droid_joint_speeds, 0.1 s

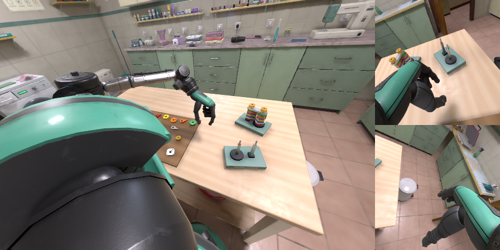R joints 106 47 -62 126 -103 106 -108, 417 -107 1144, 0 0 -100, 100 0 0, 96, tips 15 -12 123, 21 106 124, 4 106 125, -13 107 122, -28 104 102. L joints 88 99 -89 102 130 -69 -50, 372 395 920, -23 -20 -95, -65 76 0, 20, tips 15 -22 124, 15 -71 125, 6 -44 74, -10 -40 66, -21 -39 59. Torso joints 234. Base. Head 56 38. Camera 107 71 1292, 35 65 -67, 82 -56 -11

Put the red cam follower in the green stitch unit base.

[-0.08, 0.03, -0.05, 0.04, -0.06, -0.06, 0.01, 0.00, 0.000, 0.000, 0.000, 0.000, 0.000, 0.000, 0.000, 0.000, 0.000, 0.000, 0.000, 0.000, 0.000, 0.000, 0.000, 0.27, 0.58, -0.46, 0.18, -0.22, 0.56, 0.48, 0.79, 0.000, 0.000, 0.000, 0.000, 0.000, 0.000, 0.000, 0.000, 0.000, 0.000, 0.000, 0.000, 0.000, 0.000, 0.000, 0.027, 0.000, 0.000, 0.00, 0.00, 0.00]
